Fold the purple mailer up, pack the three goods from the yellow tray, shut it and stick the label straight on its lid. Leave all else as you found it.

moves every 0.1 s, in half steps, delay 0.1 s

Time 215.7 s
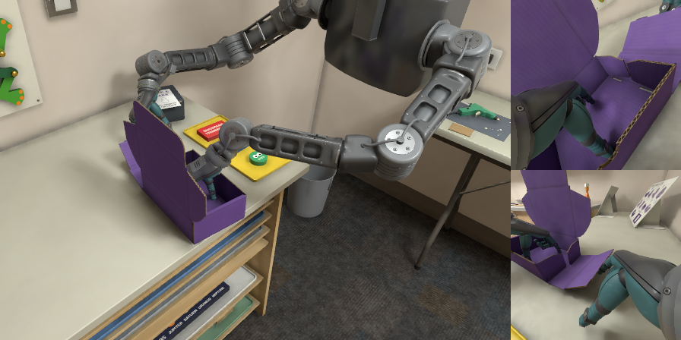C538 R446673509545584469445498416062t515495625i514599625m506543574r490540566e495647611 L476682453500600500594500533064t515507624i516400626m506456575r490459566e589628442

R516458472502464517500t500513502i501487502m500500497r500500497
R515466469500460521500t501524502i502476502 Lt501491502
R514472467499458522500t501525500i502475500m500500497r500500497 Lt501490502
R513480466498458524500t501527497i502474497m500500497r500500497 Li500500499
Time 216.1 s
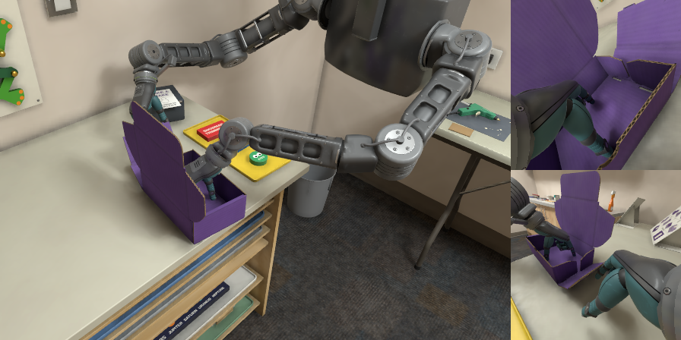C538 R449666503540590481470493405028t516517627i516575627m506544571r490540563e490644603 L477682453500600500594500533064t515507624i516400626m506456575r490459566e589628442

R514484464495460525500t501520496i502482496 Lt501490501
R514488462491462525500t500505498i500497498m500500499r500500499 Lt501489501
R515490465489462524500t500495500i499506501m500500502r500500503 Li500501500
R514492462486462524500t499478501i498523502m500500505r500500505 Li500502501
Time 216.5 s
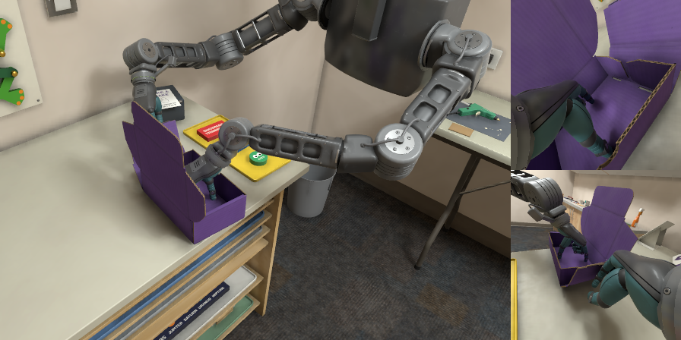C538 R451663495528595485500484401007t516531624i517563624m506543569r490540561e488643595 L477682454500600500594500533064t515507624i515399624m506456575r490459566e589628442

R514494462485462522500t499490501i498511501m500500505 Lt501488502
R518498464485466519500t499487500i498517499m500500502 Li500503501
R519502467485472514500t500498499i499506499m500500501r500500501 Lt501487502
R519504467485476510500t500496500i500508500 Li500504501
